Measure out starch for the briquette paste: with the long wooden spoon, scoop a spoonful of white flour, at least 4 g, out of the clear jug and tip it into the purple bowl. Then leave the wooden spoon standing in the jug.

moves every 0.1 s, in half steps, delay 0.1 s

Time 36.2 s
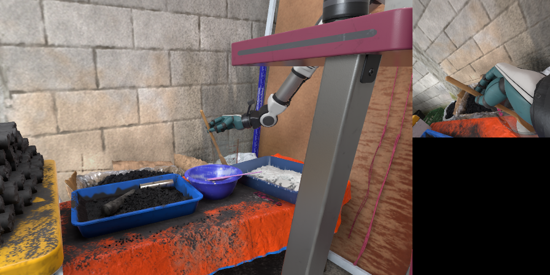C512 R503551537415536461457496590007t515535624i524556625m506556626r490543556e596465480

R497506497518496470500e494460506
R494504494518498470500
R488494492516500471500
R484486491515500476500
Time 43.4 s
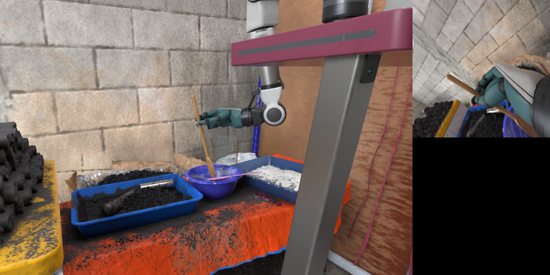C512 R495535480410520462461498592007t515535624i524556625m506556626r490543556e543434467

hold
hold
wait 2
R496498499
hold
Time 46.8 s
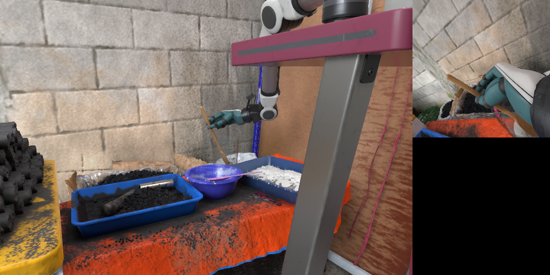C512 R503548537416542466460493591007t515535624i524556625m506556626r490543556e557454474

R494516494504500493500
R496510496504500496500
hold
hold
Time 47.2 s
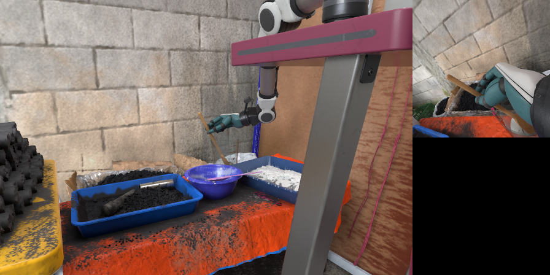C512 R502552536418547468460492591007t515535624i524556625m506556626r490543556e556456473

hold
hold
hold
R501496499
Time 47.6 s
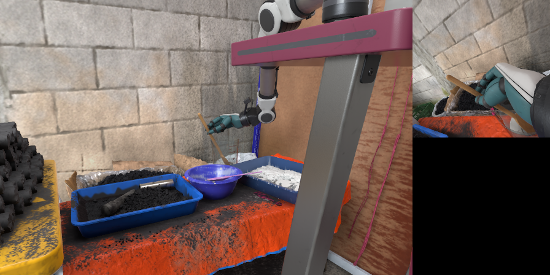C512 R502552536418547468460492591007t515535624i524556625m506556626r490543556e556456473

hold
hold
hold
Rt501517494i498492497m500492496
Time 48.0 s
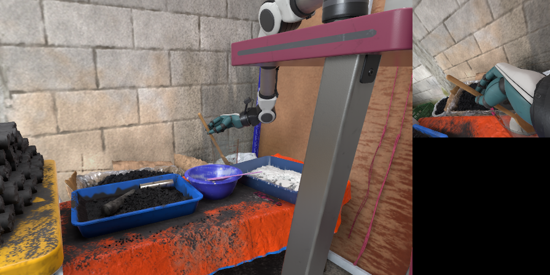C512 R503552536418547468460492591007t515535624i524556625m506556626r490543556e556456473

Rt500507498i499497499m500497499
Rt500499500i500501500m500501500
Rt500497500i500503500m499503500
Rt500495500i500505500m500505500
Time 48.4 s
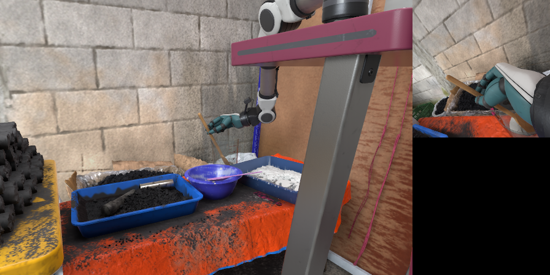C512 R503552536418547468460492591008t514534624i524557625m506557626r490543556e556456473

Rt500485500i501516500m500517499r500498504
Rt501481500i500521500m500522499r500499505
Rr500499505
Rt500492500m500509500r500499505
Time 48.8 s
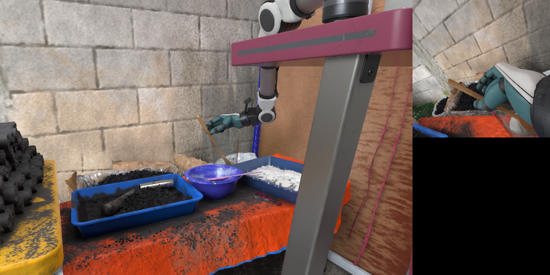C512 R503552536418547468460492591035t515521625i524571625m506572625r490542559e556456473

Rr500499505
Rr500498504
hold
hold
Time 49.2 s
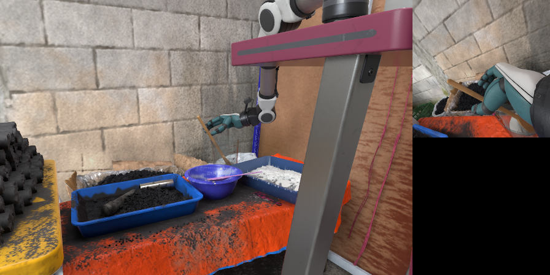C512 R503552536418547468460492591053t515513625i524580625m506581625r490541565e556456473

hold
Rt500495500i500505500m500505500
R503494500
R507492501
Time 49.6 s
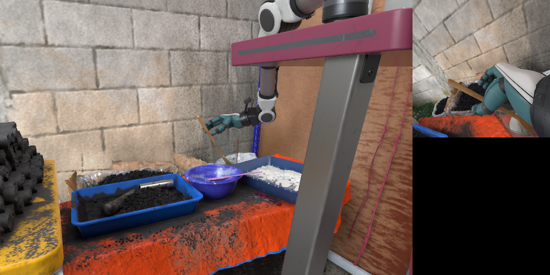C512 R503552536418547468460492591054t515512625i524581625m506581625r490540566e556456473

R516486504i500502500
R521480507
R531466511
R539452515
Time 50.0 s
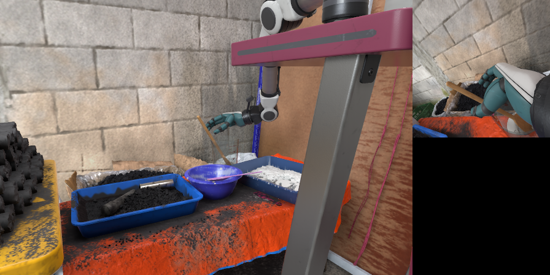C512 R506550538418547468460492591062t515508625i524585625m506586625r490540566e557454474

R539434515
R534418513e506436503
R531408511e501428499
R527410509
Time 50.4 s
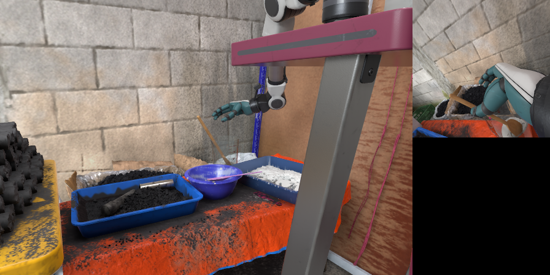C512 R514537541418547468460492591063t515508625i524585625m506586625r490540566e560442475

R521422507
R514444505
R507470501
hold
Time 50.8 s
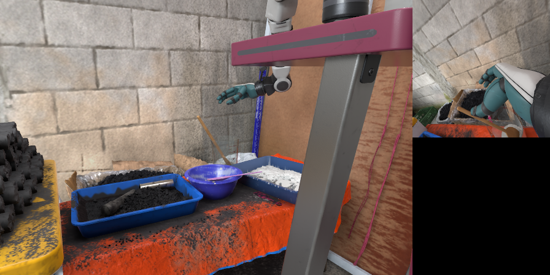C512 R519521543418547468460492591063t515508625i524585625m506586625r490540566e561429475

hold
hold
hold
hold
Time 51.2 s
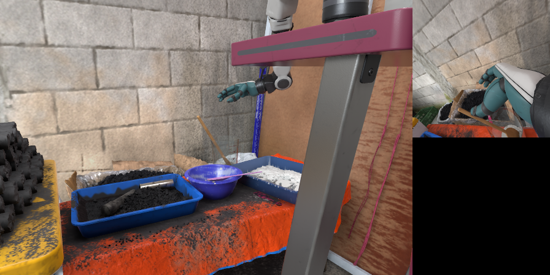C512 R519520543418547468460492591063t515508625i524585625m506586625r490540566e561428475

hold
hold
hold
hold
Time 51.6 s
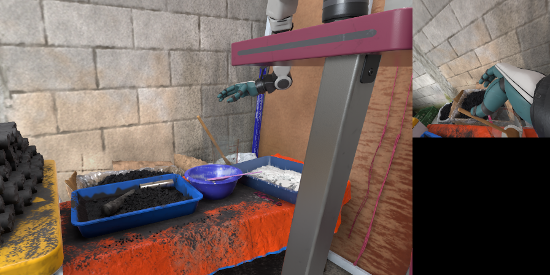C512 R519520543418547468460492591063t515508625i524585625m506586625r490540566e561428475

hold
hold
hold
hold
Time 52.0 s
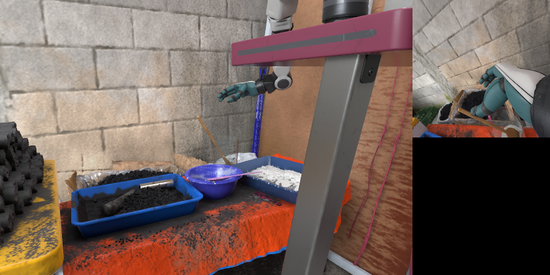C512 R519520543418547468460492591063t515508625i524585625m506586625r490540566e561428475

hold
hold
hold
hold
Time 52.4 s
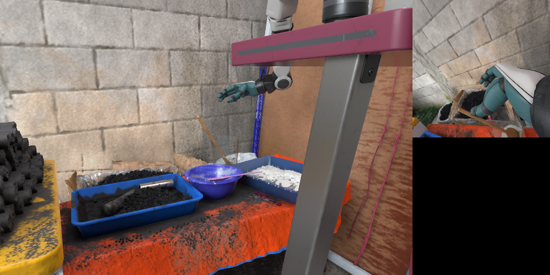C512 R519520543418547468460492591063t515508625i524585625m506586625r490540566e561428475

done
